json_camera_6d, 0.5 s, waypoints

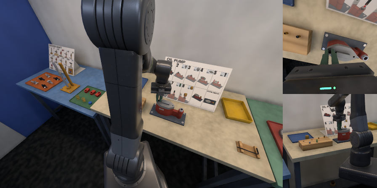R 110 36 687, -1 72 70, 100 5 -4, 9. Camera 1477, 0 -72 -69
{"arm": {"position": [0.110, 0.036, 0.687], "rotation": [0.067, -0.694, 0.717, 0.998, 0.051, -0.044], "gripper": 0.009}}

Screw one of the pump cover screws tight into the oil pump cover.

{"arm": {"position": [0.110, 0.036, 0.688], "rotation": [-0.134, -0.689, 0.712, 0.991, -0.095, 0.095], "gripper": 0.014}}
